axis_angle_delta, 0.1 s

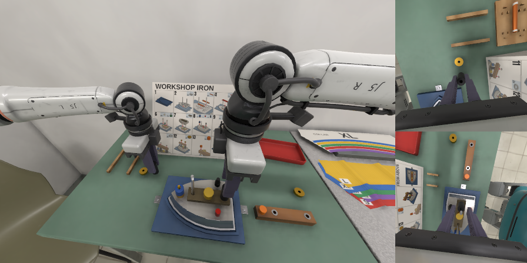R 334 -43 140, 0 0 -100, -100 -1 0, 36. L 423 202 51, 0 0 -100, 100 1 0, 23. Base. Camera 155 10 444, 77 9 -63, 12 -99 0

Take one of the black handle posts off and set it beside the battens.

right position: 0.0 0.0 -0.9; rotation: 0.13 0.99 -0.10 0.1
left position: 0.0 0.0 -0.5; gripper: 0.0
base: 0.0 0.0 0.0
